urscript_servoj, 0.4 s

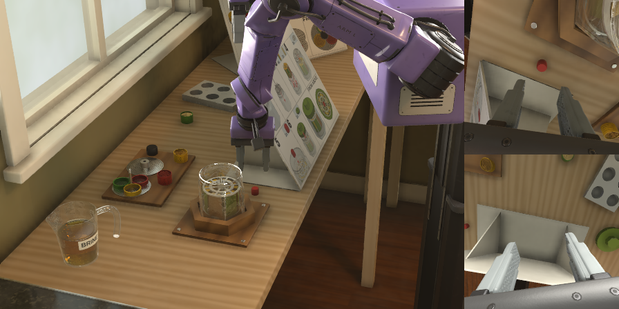R joints 153 74 39 127 73 108 9, 393 -301 289, 1 1 -100, 2 -100 -1, 64. L joints 125 -2 36 113 -44 -24 -20, 377 -8 79, -2 -21 -98, 99 -12 0, 46. Torso joints 817. Base. Camera 467 1516 944, -2 -88 -48, -100 4 -3
servoj([2.6740, 1.2958, 0.6720, 2.2081, 1.2735, 1.8920, 0.1654]) # right
rq_move(82) # right
servoj([2.1807, -0.0396, 0.6203, 1.9648, -0.7698, -0.4163, -0.3516]) # left
rq_move(131) # left
set_torso([0.817])
set_base([0.000, 0.000, 0.0000])

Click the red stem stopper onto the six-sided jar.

servoj([2.5176, 1.7953, 0.7892, 2.1504, 0.6839, 2.2577, -0.6919]) # right
servoj([2.1769, -0.0389, 0.6195, 1.9608, -0.7697, -0.4182, -0.3534]) # left
set_base([0.000, 0.000, 0.0001])
